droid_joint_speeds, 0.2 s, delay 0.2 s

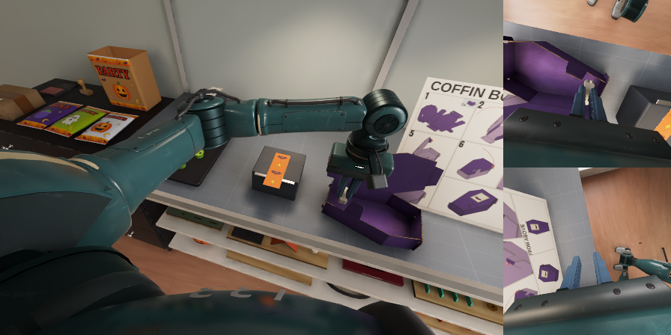R joints 97 49 -89 87 86 -105 -67, 507 -325 1013, -3 -19 -98, -97 -22 7, 24. L joints 77 16 -78 85 76 -97 77, 482 24 909, 1 -1 -100, -18 98 -1, 8. Torso joints 374. Base. Head 31 45. Camera 99 43 1305, 61 37 -70, 52 -85 0

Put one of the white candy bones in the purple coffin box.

[0.00, 0.00, 0.00, 0.00, 0.00, 0.00, 0.00, 0.78, -0.03, 0.01, -0.01, -0.01, -0.03, 0.03, 0.00, 0.95, 0.000, 0.000, 0.000, 0.00, 0.00, 0.00]
